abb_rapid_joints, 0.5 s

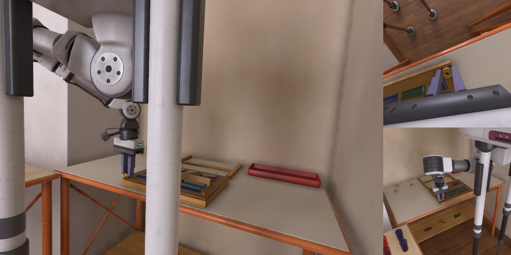R joints -92 110 116 139 96 58 153, 499 158 50, 0 0 -100, 30 96 0, 23. Torso joints 638. Base. Camera -155 -274 297, 95 29 -10, 30 -95 6
MoveAbsJ [-92.3,109.9,116.0,139.4,95.9,58.4,153.1], vmax, fine, tool0;
g_MoveTo 23.3;
Set_torso [637.6];
Set_base [0.0,0.0,0.0];

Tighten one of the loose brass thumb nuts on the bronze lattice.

MoveAbsJ [-92.5,109.3,115.6,139.2,96.0,59.0,141.0], vmax, fine, tool0;
g_MoveTo 34.3;
